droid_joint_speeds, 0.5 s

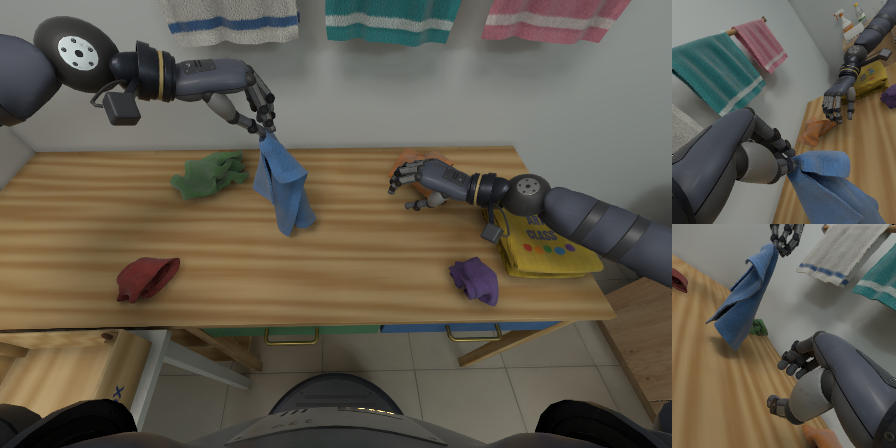R joints 50 64 -69 108 132 -20 -67, 522 -144 902, 28 50 -82, 40 71 58, 36, tips 15 21 124, 21 72 125, 4 72 125, -12 73 122, -28 75 109. L joints 106 62 -99 112 123 -33 -27, 517 118 1082, 18 -38 -91, -40 81 -42, 0, tips 15 -38 125, 21 -53 126, 3 -52 126, -13 -47 122, -28 -49 110. Torso joints 655. Base. Head 0 54. Camera 123 0 1357, 58 0 -81, 0 -100 0

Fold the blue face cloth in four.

[0.00, 0.00, 0.00, 0.00, 0.00, 0.00, 0.00, 0.63, 0.000, 0.000, 0.000, 0.000, 0.000, 0.000, 0.000, 0.000, 0.000, 0.000, 0.000, 0.000, 0.000, 0.000, 0.000, 0.00, 0.00, 0.00, 0.00, 0.00, 0.00, 0.00, 1.00, 0.000, 0.000, 0.000, 0.000, 0.000, 0.000, 0.000, 0.000, 0.000, 0.000, 0.000, 0.000, 0.000, 0.000, 0.000, 0.000, 0.000, 0.000, 0.000, 0.00, 0.00]
